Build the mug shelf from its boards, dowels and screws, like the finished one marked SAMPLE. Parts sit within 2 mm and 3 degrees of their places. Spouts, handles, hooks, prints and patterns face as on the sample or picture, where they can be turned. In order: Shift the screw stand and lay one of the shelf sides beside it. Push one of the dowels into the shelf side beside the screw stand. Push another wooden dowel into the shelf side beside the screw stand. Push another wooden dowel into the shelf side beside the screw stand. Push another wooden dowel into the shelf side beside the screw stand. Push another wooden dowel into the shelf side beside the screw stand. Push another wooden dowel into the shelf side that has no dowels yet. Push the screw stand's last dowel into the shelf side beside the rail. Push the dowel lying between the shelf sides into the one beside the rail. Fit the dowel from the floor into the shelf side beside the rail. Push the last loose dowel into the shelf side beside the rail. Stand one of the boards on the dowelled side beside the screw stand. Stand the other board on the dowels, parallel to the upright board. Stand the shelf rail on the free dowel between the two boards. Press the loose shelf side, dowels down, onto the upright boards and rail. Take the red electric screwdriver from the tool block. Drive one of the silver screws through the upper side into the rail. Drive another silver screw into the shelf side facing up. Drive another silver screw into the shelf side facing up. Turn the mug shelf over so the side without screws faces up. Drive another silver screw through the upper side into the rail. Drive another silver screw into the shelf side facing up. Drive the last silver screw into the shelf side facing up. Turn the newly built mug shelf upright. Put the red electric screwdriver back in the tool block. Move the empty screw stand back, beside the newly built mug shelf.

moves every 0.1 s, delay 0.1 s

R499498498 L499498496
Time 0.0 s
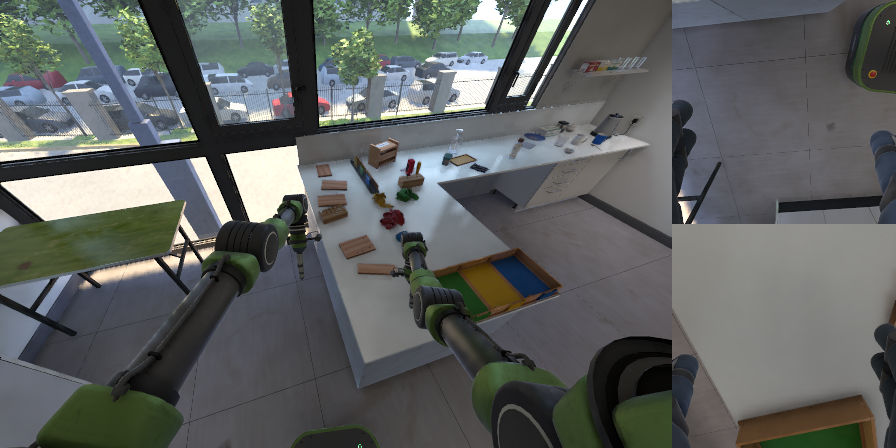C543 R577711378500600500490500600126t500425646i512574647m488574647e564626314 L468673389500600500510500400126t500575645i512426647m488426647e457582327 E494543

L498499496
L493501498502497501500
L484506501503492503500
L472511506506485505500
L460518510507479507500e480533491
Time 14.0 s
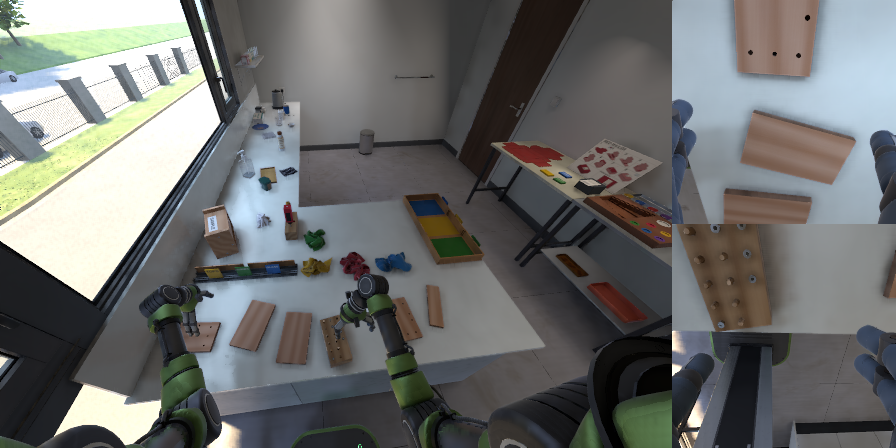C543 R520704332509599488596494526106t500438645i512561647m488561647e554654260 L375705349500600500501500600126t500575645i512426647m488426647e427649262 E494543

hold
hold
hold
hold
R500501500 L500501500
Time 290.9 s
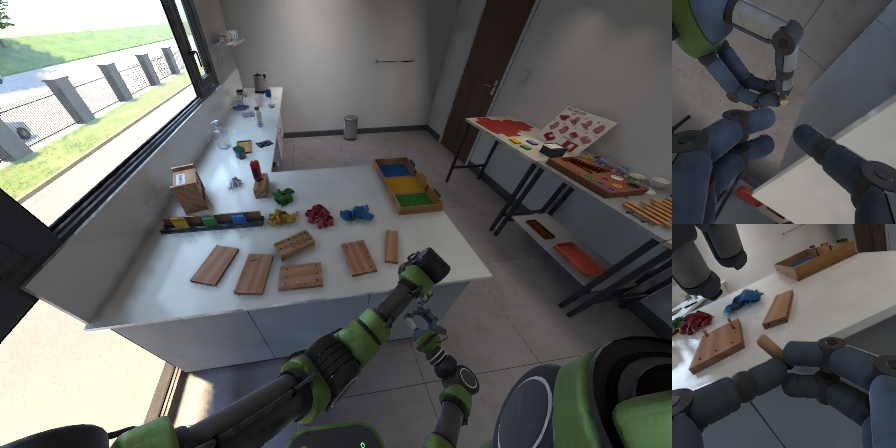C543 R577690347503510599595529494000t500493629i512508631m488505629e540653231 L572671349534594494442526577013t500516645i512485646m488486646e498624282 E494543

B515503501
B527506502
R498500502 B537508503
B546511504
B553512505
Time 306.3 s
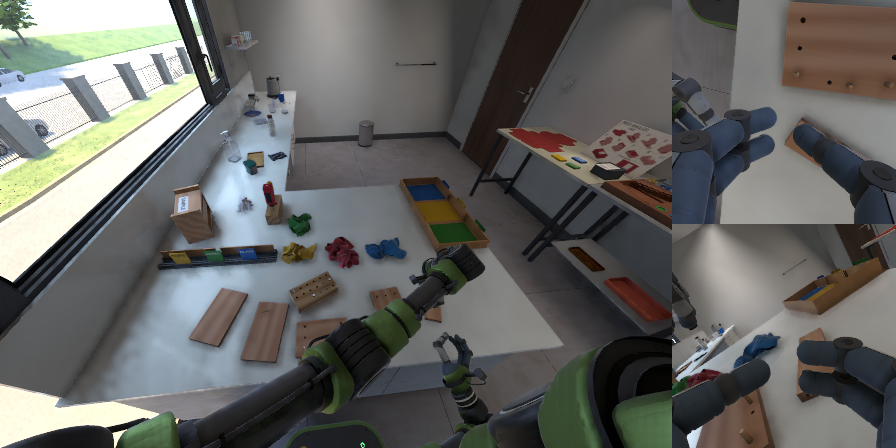C543 R594683323514491599590542491017t500482630i512517631m488517631e531652239 L576662342499598478480521596012t500516646i512486647m488486647e510610284 E494543

R485467549508485468500 L497434511484503496500
R480468550509484467500 L495434510485503496500
R474471550510484467500 L493434508485504496500
R469473549511483468500 L491434507486504495500
R464476548512483468500 L490437505487505495500
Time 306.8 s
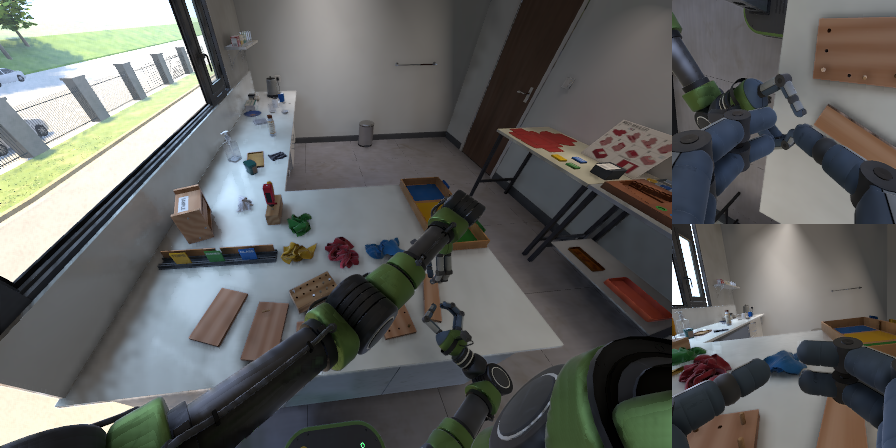C543 R586670344486479597599498514017t500482630i512517631m488517631e545654241 L575635346502590457486543589013t500516645i512486647m488486647e512590296 E494543

R459478547513482469500 L489443504489505495500
R455481545514482470500 L490454502491504496500
R452483543514482470500 L492467501494503497500
R448485540515482471500 L495481499
R445487538516481471500
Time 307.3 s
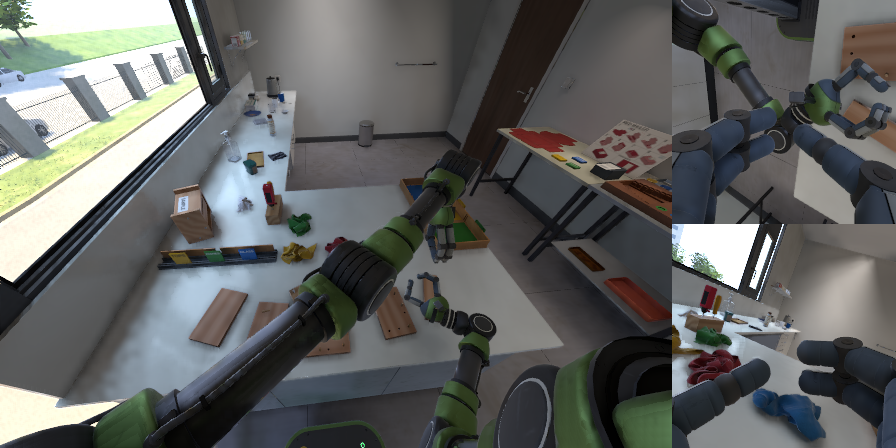C543 R568662363453475584582452532017t500482630i512517631m488517631e557655251 L572614348505583445494556583013t500516645i512486647m488486647e510575303 E494543

R442490536516481472500 L498497498
R440492533516480472500 L498498498
R438495530516480473500
R437497527517480473500
R435499524517479474500
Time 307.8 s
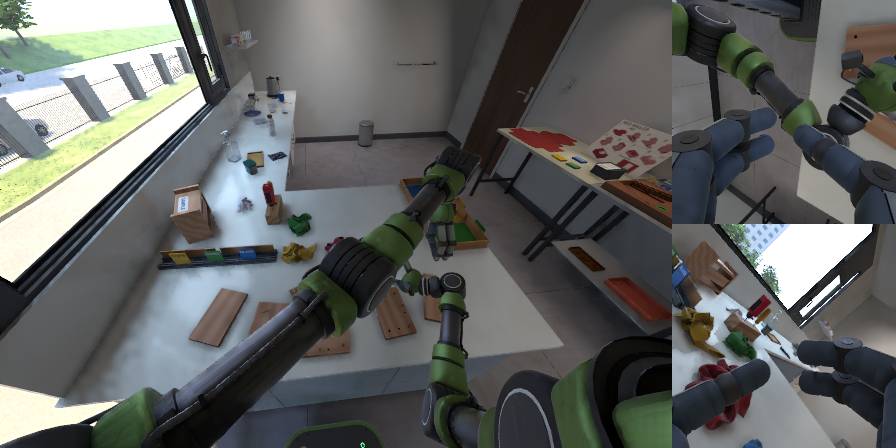C543 R543659377423483562546418535017t500482630i512517631m488517631e563653266 L571613348505583444495556583013t500516645i512486647m488486647e510573303 E494543

R434501522517479474500
R433502519517479474500
R432504516518479475500
R432506512518478475500
R432508509517477475500
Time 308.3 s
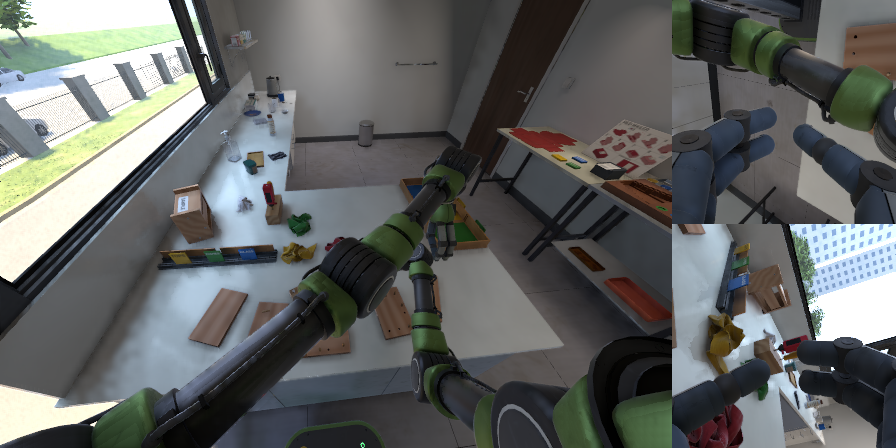C543 R515660386406503533504402519017t500482630i512517631m488517631e560648283 L572613348505583444495556583013t500516645i512486647m488486647e510573303 E494543

R433510506517477475500
R434511503516477475500
R435512500516477475500
R435513497516477475500
R437514494516477475500
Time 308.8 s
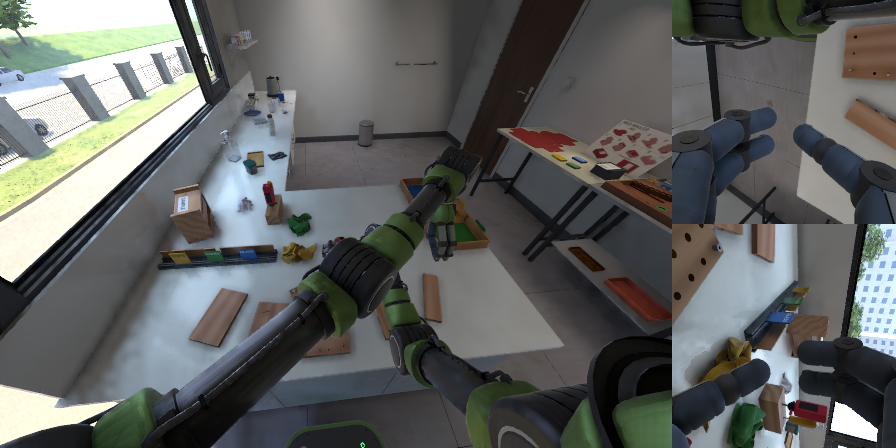C543 R488666387406533505467406490017t500482630i512517631m488517631e549641297 L572613348505583444495556583013t500516645i512486647m488486647e511573303 E494543

R438516491516477475500
R441517487516477475500
R443518484516477475500
R445518481515477475500
R447519478515476475500
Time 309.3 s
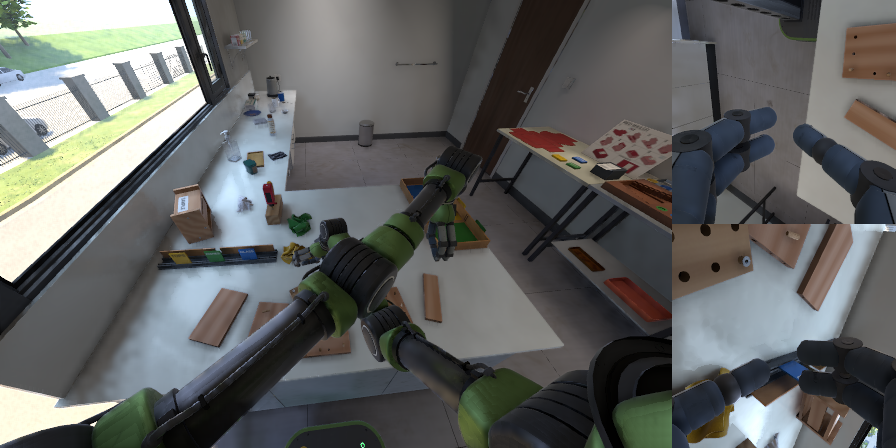C543 R464674383425565486446428456017t500482630i512517631m488517631e532633303 L572613348505583444495556583013t500516645i512486647m488486647e511573303 E494543

R450520475515476475500
R453521471515476475500
R456522468516477475500
R459524464516477475500
R462526460516477476500
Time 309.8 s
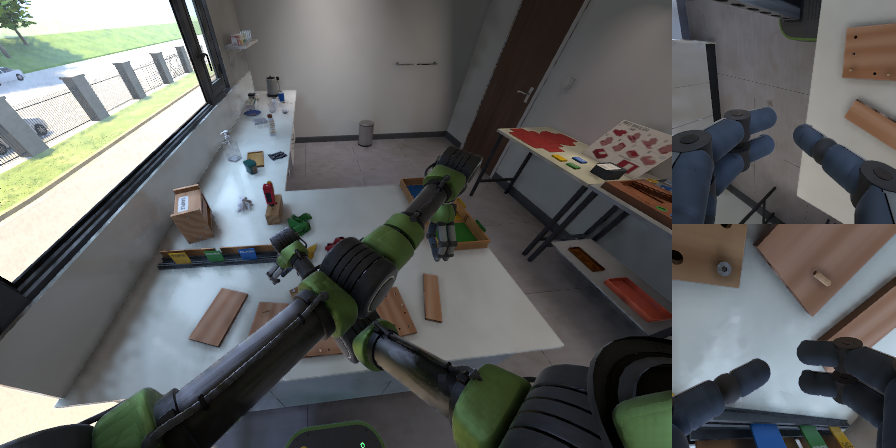C543 R445684372459590483447461425017t500482630i512517631m488517631e514626301 L572613348505583444495556583013t500516645i512486647m488486647e511573303 E494543

R465529457516476477500
R471529457515478479500
R476527460513480481500
R483522467510484486500
R488516476507488490500
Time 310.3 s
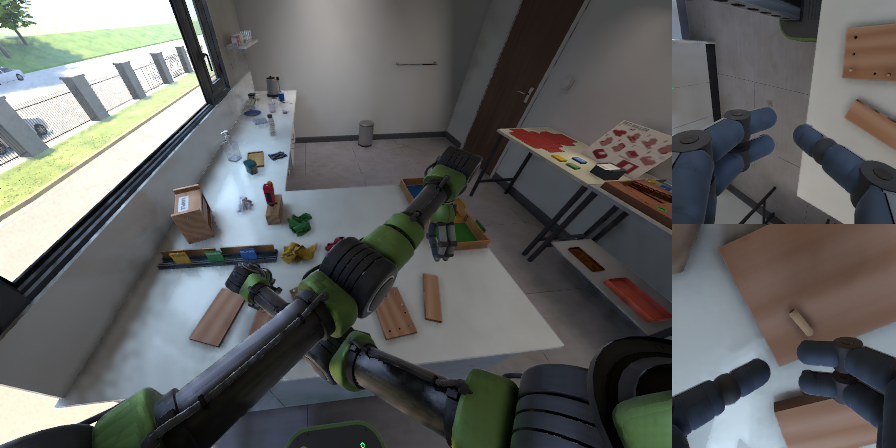C543 R433696356493600495467493406017t500482630i512517631m488517631e499622292 L572613348505583444495556583013t500516645i512486647m488486647e511573303 E494543

R494509486
R498504493502497498500
hold
hold
hold
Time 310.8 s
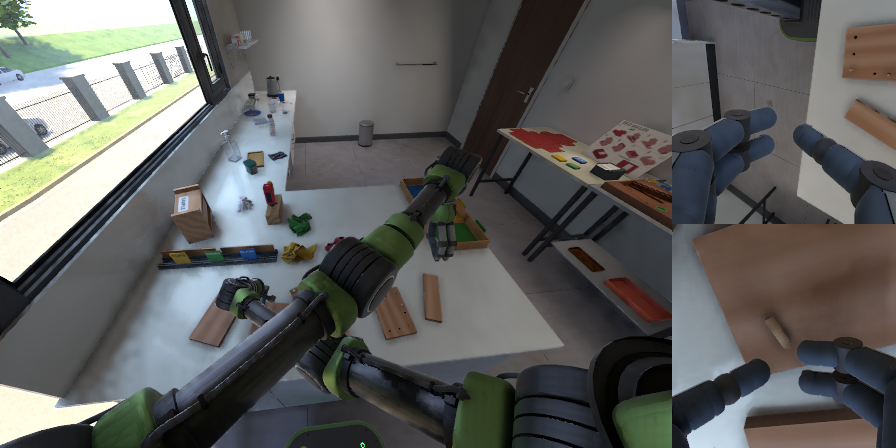C543 R431699352500600500475500403017t500482630i512517631m488517631e496621288 L572613348505583444495556583013t500516645i512486647m488486647e511573303 E494543

hold
hold
hold
R501499499 L500500497
hold
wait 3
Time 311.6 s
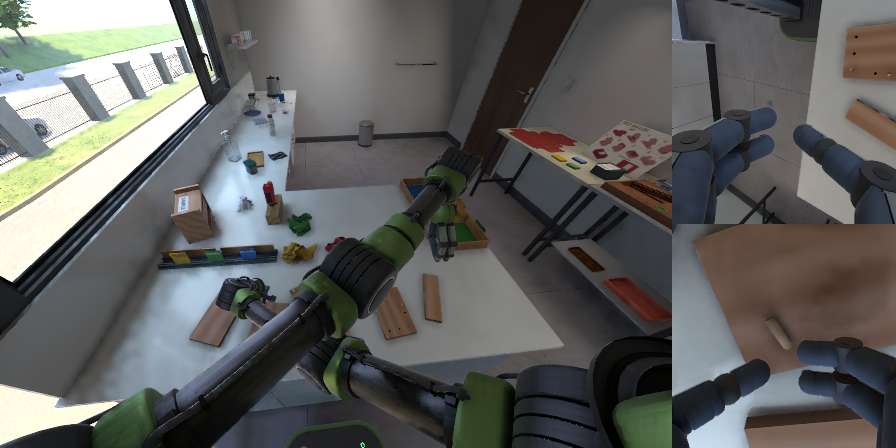C543 R431699352500600500475499403017t500482630i512517631m488517631e496622288 L572613347505583444495556583013t500516645i512486647m488486647e511573303 E494543

R500505498
R499511498501500499500
R499515498 L499499499
R499515498
R500514498
R500511499
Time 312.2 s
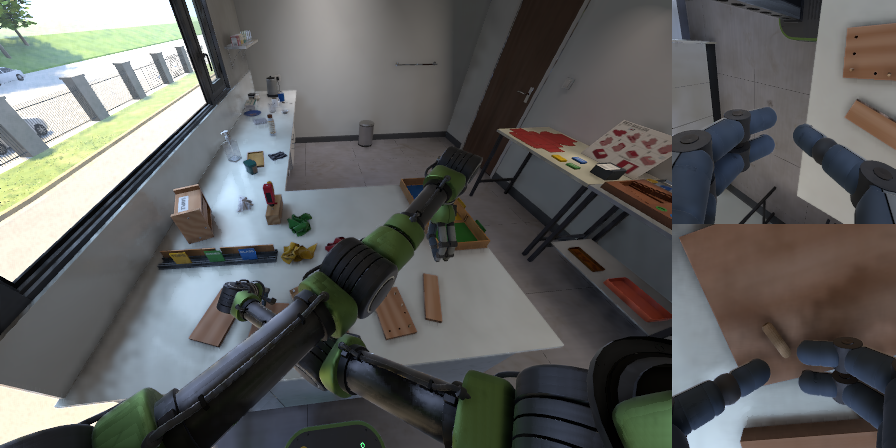C543 R431704352501600500475500403017t500482630i512517631m488517631e494619289 L572613348505583444495556583013t500516645i512486647m488486647e511573303 E494543

hold
hold
R501500498
hold
Rt500499500
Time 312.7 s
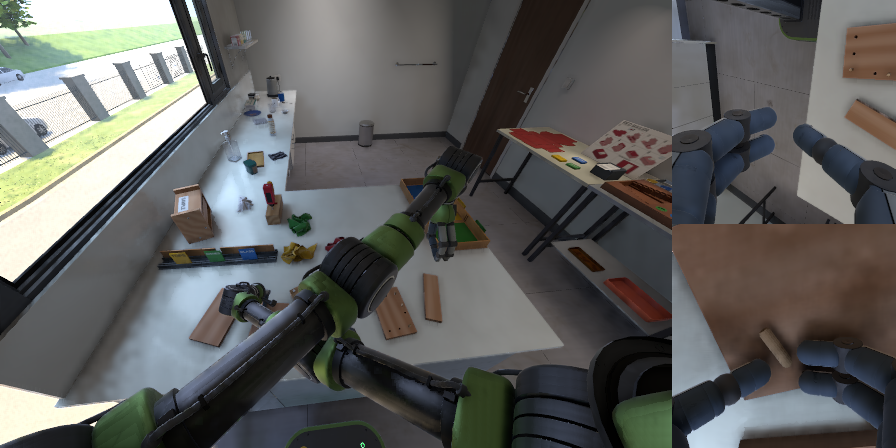C543 R431706352500600500475501403017t500482629i512517631m488517631e491614290 L572613348505583444495556583013t500516645i512486647m488486647e511573303 E494543

hold
hold
hold
hold
hold
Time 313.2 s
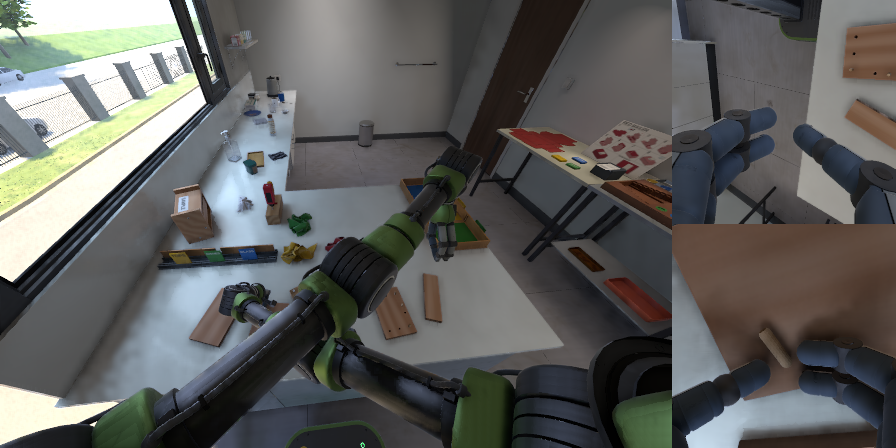C543 R431707352501600500475501403017t500482629i512517631m488517631e491614290 L572613348505583444495556583013t500516645i512486647m488486647e511573303 E494543

Rt500499501
hold
hold
hold
hold
